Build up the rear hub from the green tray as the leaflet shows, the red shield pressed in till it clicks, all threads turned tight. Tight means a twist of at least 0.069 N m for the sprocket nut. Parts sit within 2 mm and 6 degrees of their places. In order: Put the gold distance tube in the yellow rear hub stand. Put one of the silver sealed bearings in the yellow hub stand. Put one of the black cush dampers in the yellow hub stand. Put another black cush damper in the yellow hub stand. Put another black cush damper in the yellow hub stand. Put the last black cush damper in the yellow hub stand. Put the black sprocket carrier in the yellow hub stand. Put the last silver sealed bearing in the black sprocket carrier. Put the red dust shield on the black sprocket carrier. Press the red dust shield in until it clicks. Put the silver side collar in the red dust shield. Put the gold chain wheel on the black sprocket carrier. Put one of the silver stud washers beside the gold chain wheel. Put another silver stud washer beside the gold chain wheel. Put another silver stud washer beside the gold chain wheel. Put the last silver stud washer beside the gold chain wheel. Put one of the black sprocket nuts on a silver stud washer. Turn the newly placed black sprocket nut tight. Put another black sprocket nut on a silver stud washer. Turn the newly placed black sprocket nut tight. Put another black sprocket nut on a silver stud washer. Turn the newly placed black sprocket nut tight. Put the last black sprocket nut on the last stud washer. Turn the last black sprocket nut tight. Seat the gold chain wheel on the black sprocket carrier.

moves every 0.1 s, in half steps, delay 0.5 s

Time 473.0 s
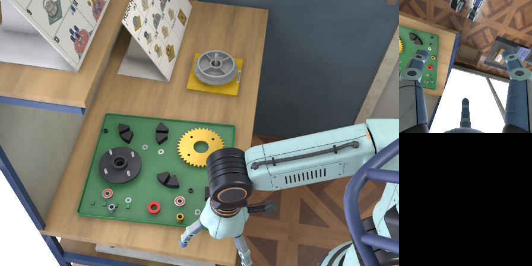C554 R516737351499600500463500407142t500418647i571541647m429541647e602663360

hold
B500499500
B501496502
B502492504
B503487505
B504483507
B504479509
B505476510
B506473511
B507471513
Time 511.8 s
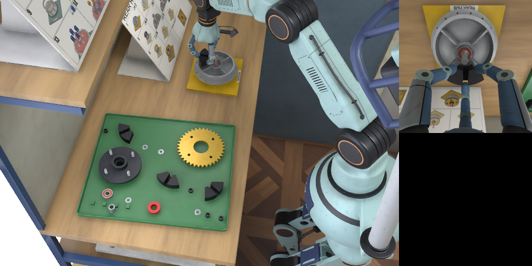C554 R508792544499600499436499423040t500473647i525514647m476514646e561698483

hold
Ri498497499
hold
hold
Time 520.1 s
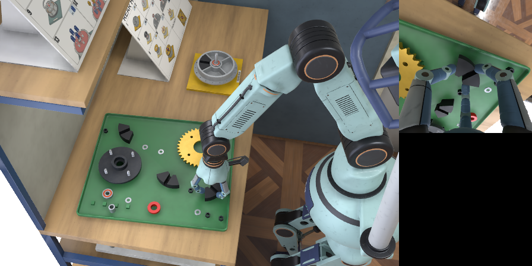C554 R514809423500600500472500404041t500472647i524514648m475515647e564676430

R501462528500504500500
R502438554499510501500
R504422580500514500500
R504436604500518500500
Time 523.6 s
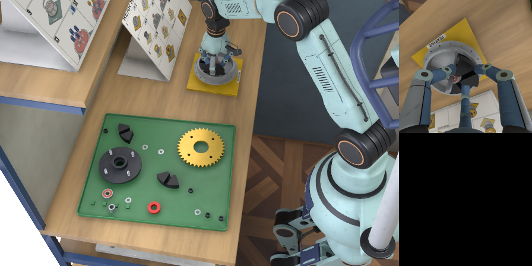C554 R515794534500600499406500465039t500472646i523514646m476514646e565690476

R500512500
R500508500
hold
hold
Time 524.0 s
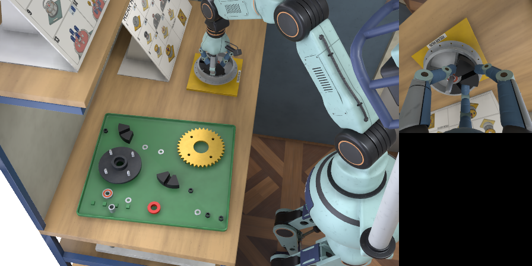C554 R516795534501600500406501465039t500472646i523514646m476514646e565690476

Rt500502499i497498499m502499499
Rt500501500i499499500m501500500
Rt500499500i501501500m499501500
Rt500497500i503502500m497502500
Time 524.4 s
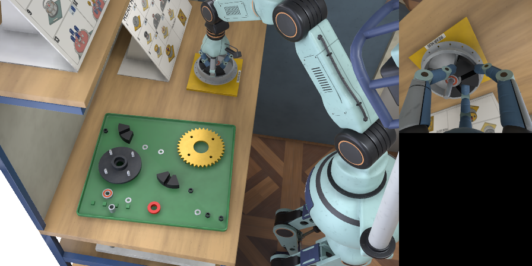C554 R516797534501600500406501465039t500472646i524513646m476514646e564691477

Rt500495500i504502500m496502500
Rt500496500
Rt500498500m499501500
Ri502501500
Ri502501500
Rm499500500
Rt500499500i501501500
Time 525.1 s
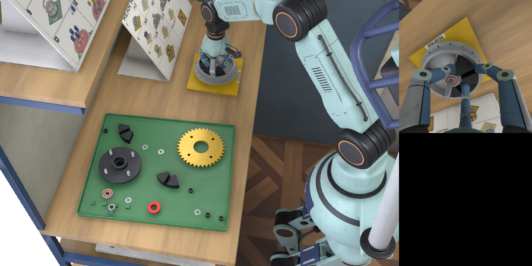C554 R516797534501600500406501465045t500469646i526514646m473515646e564691477

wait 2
R495486488t500497500i503502500m497502500
R490474474
R483480451500502500500
R476492428500506500500i501501500
R468498406500508500500
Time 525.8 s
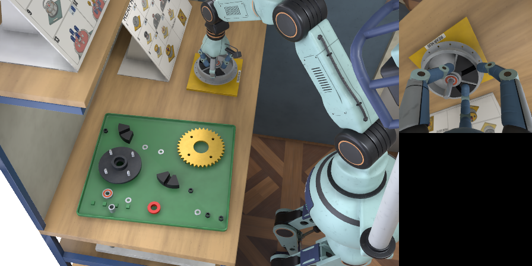C554 R516797534501600500406501465050t500467646i529516647m471516646e564691477

R460498388500508500500
R458500383500508500500
R458500380500510500500
R458500380500514500500
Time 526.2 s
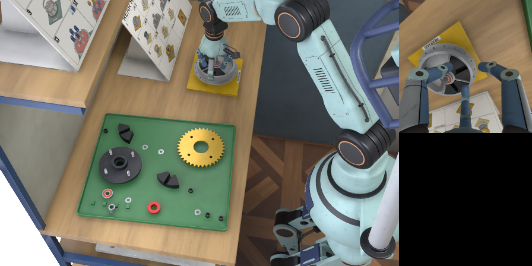C554 R513794528501600500406500465056t500464646i532518647m468518646e565688472

R458500380499514501500
R456500381499514501500
R458500383497514500500
R459500381497514500500
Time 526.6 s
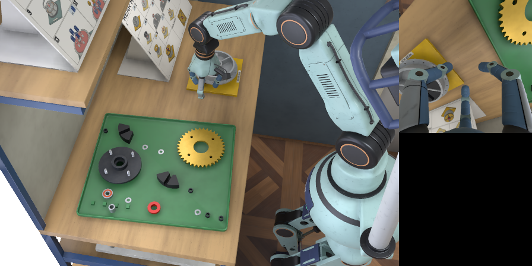C554 R506793505501600501404501471057t500464646i532518647m468518646e564683461

R458500383499512501500
R458500383499510501500
R458500383499508501500
R464502399500506500500
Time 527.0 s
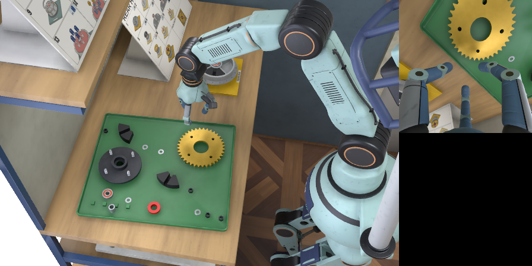C554 R497793478500600501402500481057t500464646i532518647m468518646e562680450

R471500419500506500500
R479500446
R488502468499502501500
R495512486
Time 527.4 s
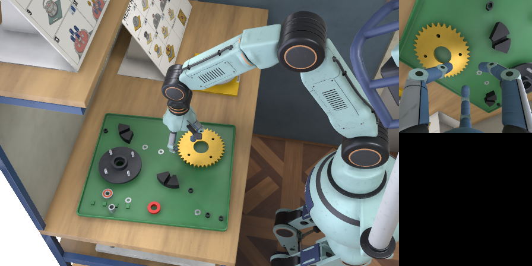C554 R488793451500600500400500491057t500464646i532518647m468518646e559681440

R499522496
R499528501
R500526503
R501516501
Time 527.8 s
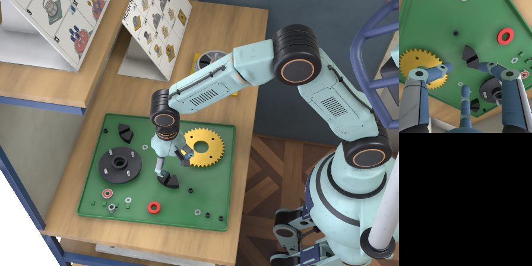C554 R482793433500600501400501495057t500464646i532518647m468518646e555683433

hold
hold
hold
hold
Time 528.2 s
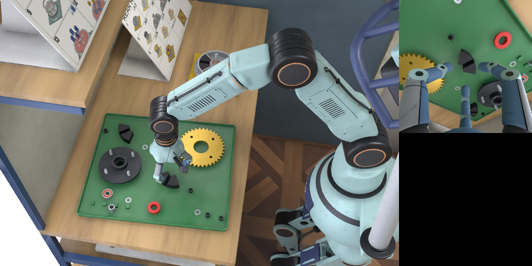C554 R481797431500600501400500495057t500464646i532518647m468518646e553685432

hold
hold
R500504500
R497512500
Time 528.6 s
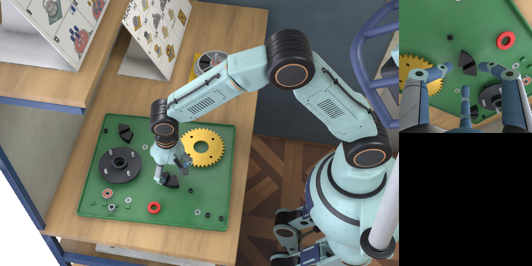C554 R481799431500600500400500495057t500464646i532518647m468518646e552685433

R497522500
R497530500497502500500
R499534501
R499532501500500500500
R500524500
R501514499
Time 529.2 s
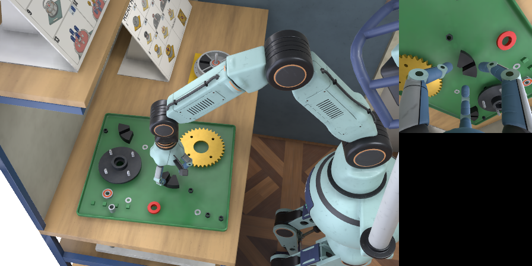C554 R481801431500600500400500495057t500464646i532518647m468518646e551686433

hold
R500502500
Rt500505500i496498500m504498500
hold
